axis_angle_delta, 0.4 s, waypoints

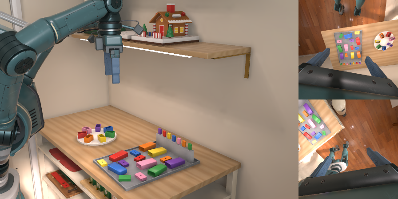R 389 -284 540, 0 0 -100, 0 -100 0, 110. L 457 87 482, 0 0 -100, 0 100 0, 110. Base. Camera 229 -1202 737, 28 92 -28, 96 -29 -1

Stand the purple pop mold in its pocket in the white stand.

right position: -0.1 0.0 0.0
left position: 0.0 0.0 0.0
base: 3.2 -4.3 -2.2
